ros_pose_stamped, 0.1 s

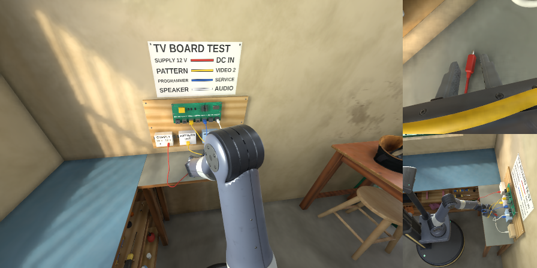R 618 61 800, 78 -23 -58, -38 -91 -14, 34. Base. Head -8 32. Camera 30 141 1358, 84 -12 -53, -14 -99 0
pose: {position: {x: 0.6176, y: 0.0606, z: 0.8001}, orientation: {x: 0.865, y: -0.205, z: 0.457, w: 0.027}}
gripper: {position: 0.0337}
base: {forward: 0.0000, left: 0.0000, turn_left: 0.000}
head: {pan: -0.138, tilt: 0.558}

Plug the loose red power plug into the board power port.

pose: {position: {x: 0.6211, y: 0.0595, z: 0.7988}, orientation: {x: 0.865, y: -0.205, z: 0.457, w: 0.027}}
base: {forward: -0.0002, left: -0.0001, turn_left: 0.000}
